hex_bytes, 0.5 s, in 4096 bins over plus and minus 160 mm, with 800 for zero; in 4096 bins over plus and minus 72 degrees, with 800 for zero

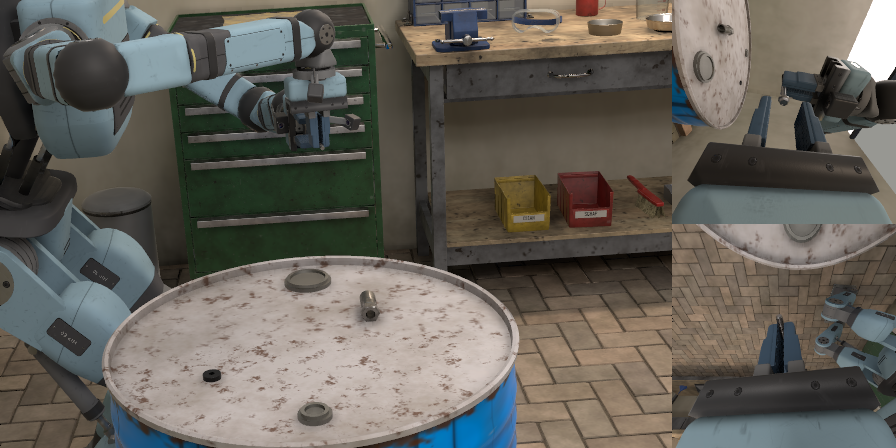R -55 477 1701, 1 100 -6, -98 0 -22, 6. L -73 485 1783, 22 0 -98, 0 -100 0, 32. Camera 1559, -2 35 94, 100 6 0

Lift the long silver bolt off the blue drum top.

800801800800800800FFE8057FC91A800800800BBC
